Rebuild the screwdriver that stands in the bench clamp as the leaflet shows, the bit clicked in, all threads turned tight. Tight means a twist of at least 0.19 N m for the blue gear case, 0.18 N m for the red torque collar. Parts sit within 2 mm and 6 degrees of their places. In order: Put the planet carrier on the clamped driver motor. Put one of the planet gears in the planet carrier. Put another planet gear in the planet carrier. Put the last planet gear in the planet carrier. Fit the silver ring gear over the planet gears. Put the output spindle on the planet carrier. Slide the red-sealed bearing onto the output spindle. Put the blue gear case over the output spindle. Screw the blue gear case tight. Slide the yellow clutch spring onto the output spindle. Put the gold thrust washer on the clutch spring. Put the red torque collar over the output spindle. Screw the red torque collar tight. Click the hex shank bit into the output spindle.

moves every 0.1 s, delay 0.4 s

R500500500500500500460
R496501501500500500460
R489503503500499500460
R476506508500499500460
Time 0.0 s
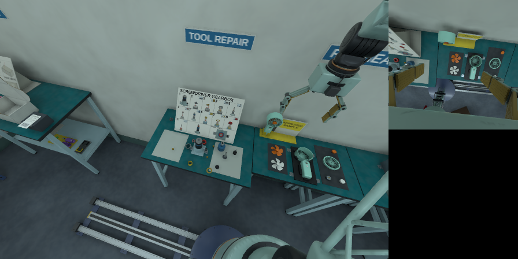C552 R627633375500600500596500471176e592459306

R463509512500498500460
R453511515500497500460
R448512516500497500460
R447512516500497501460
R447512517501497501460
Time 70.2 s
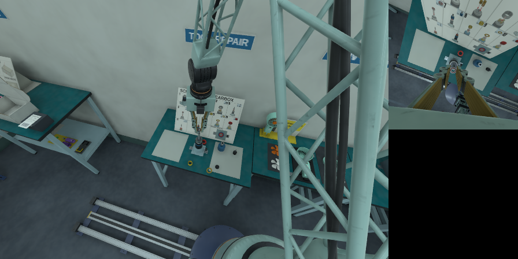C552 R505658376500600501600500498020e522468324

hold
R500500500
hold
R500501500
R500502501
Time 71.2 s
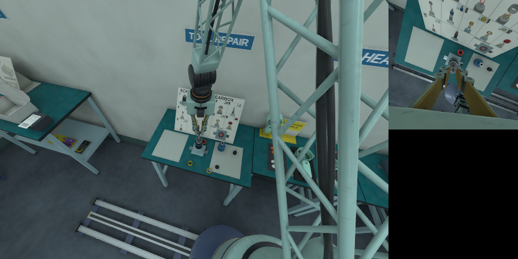C552 R505663376500600500600500498020e521472328

hold
R500505500
R500512500
R500519500
R500522499
R500523500
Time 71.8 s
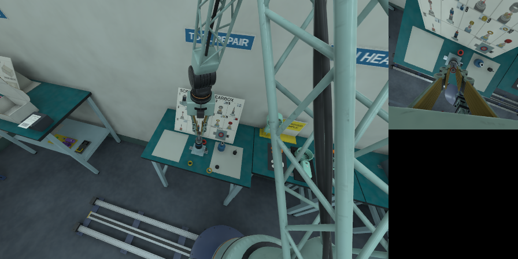C552 R505664376500600500600500498020e521472328

R500519500
R500513500
R500508499
hold
R500502500
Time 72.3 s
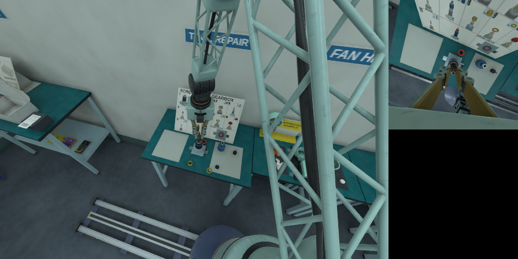C552 R505672375500600500600500498019e519478334

hold
hold
R500500500500500500511
hold
hold
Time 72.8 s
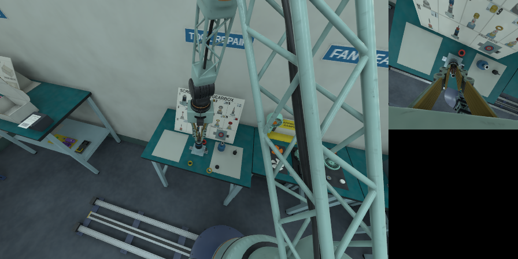C552 R505676375500600500600500498019e518481337

hold
hold
R500490500
R500479500
R500465500
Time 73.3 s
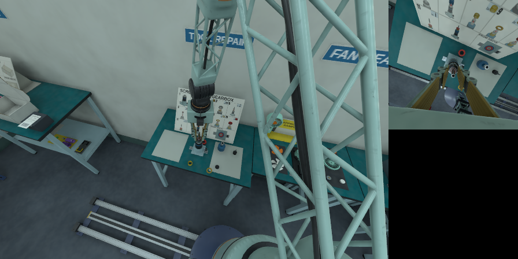C552 R505676375500600500600500498031e518481337

R501459500500500500531
R505461501
R511470501
R522489502
R533506502
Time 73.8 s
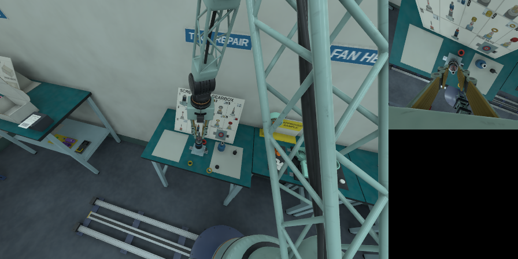C552 R505669375500600500600500498031e520475331

R542522502
R546529503
R547531502
R547531502
R540531502
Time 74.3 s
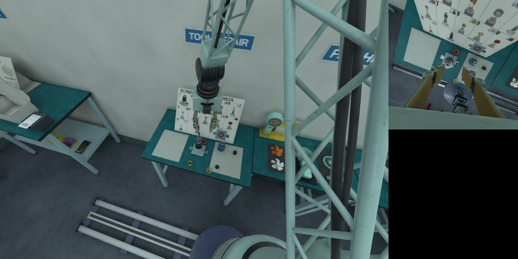C552 R514658376500600501600500498062e528468324

R532532502
R520534501
R511534501
R504527500
R501518500
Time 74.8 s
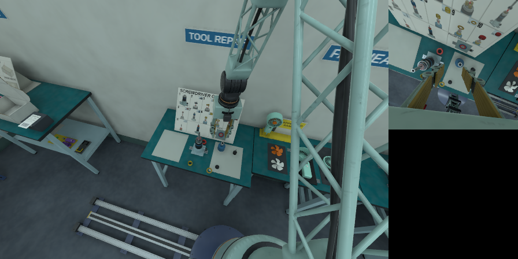C552 R538675377498600500600502498062e544480341

R500508500
R500503499
hold
hold
R500505500
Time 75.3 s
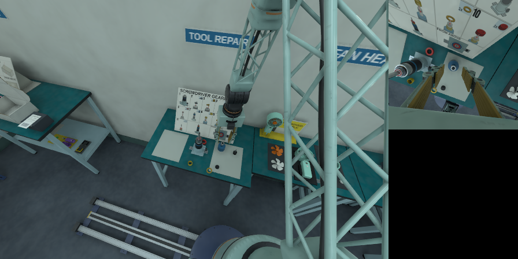C552 R542688378499600500600501498062e545488350

R500511500
R500517501
R500520500
R500522500
R500523500
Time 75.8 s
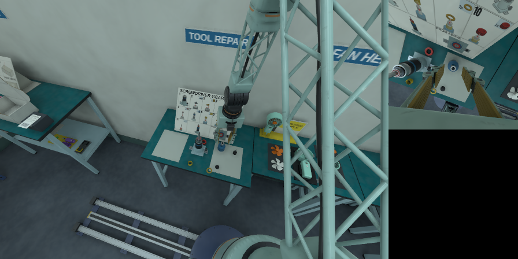C552 R543689378500600500600500498062e544489351

R500522500
R500520500
R500515500
R500510500
R500505500
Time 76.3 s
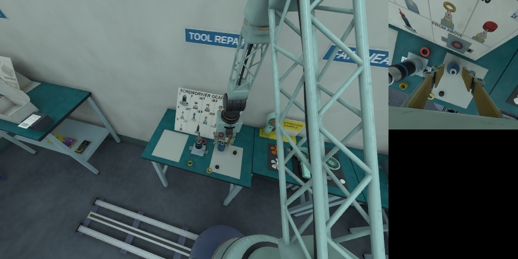C552 R543700377500600500600500498062e544500359

hold
hold
R500499499500500500472
hold
R500500500
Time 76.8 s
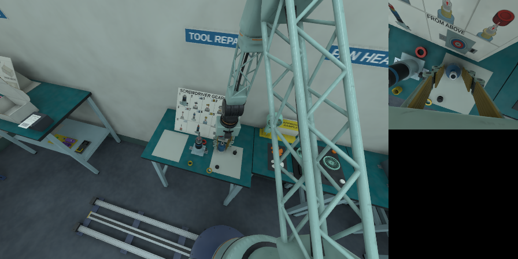C552 R543706378500600500600500498062e544505363

hold
hold
hold
hold
hold
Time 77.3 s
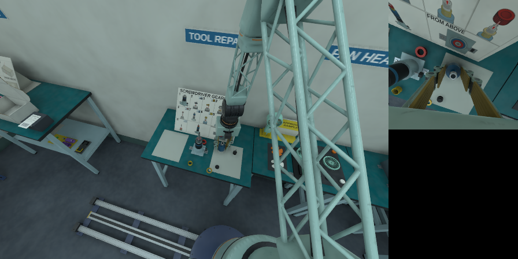C552 R543706378500600500600500498045e544505362

R500492500
R500482500
R500468500
R500459500
R499456499499499500500
R496456500499498500500
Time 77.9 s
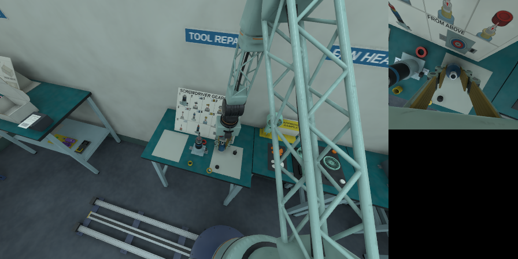C552 R543704377500600500600500498044e544504362

R490460500499495500500
R482464499499491500500
R474468498499486500500
R468471498499483500500
R465471498499481500500
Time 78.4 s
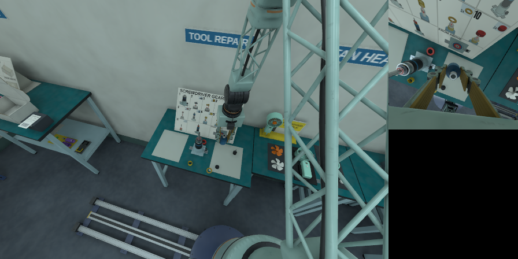C552 R541684378500600501600500500044e544487348

R464472498499481500500
R464472498499481501500
R465473499499481501500
R466475498499482502500
R468479498499483502500
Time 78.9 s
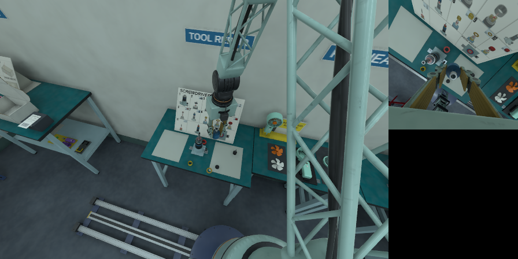C552 R527667376501600501596499527044e535474334

R474491499500486501500
R480505500500490501500
R488522500500494501500
R495531500
R499530500
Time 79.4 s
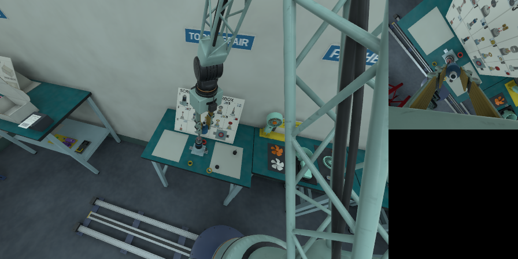C552 R510655376501600500582499557044e526467322

R500521499500500501500
R500509499
hold
R500500500
hold
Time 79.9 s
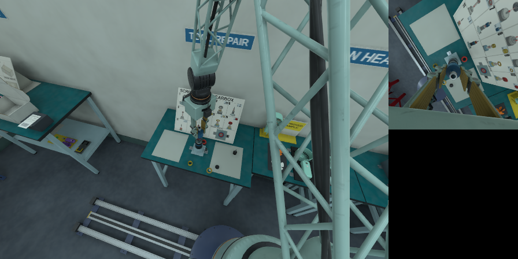C552 R505666375501600500578500563044e520473329

hold
R501501500
R501502500
R500504500
R500505500
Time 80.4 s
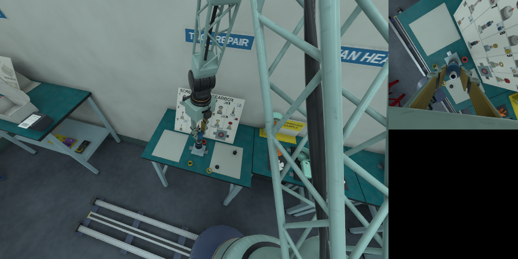C552 R505668375500600500578500563044e520475331

R500505500
R500503500
R500501500
hold
hold
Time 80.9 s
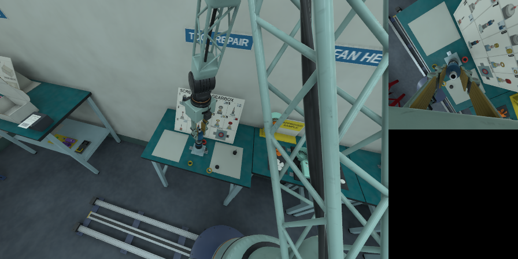C552 R506669375500600500578500563044e519476332

R500506500
R500513500
R500520501
R500520500
R500515500
R500510500
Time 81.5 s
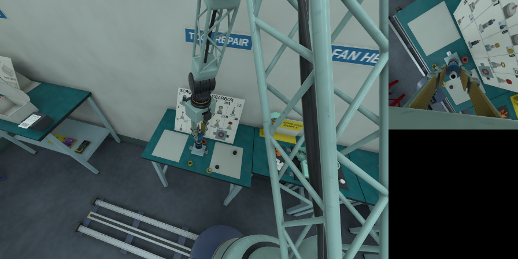C552 R506672375500600500578500563044e519478335

hold
R500501500
hold
hold
R500501500500517500500
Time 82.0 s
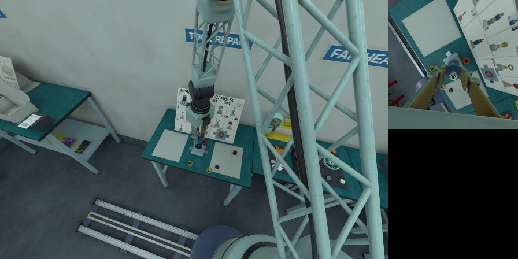C552 R506679375500600500578500563044e517483339

R500501500500533500500
R500501500500542500500
R500501500500542500500
R500501500500542500500
R500501500500542500500
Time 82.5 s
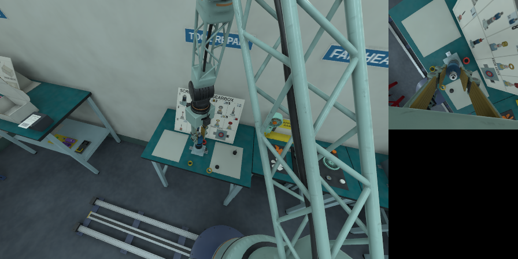C552 R505679375500600500583500556044e517483339

R500501500500542500500
R500501500500542500500
R500501500500542500500
R500501500500543500500
R500501500500543500500
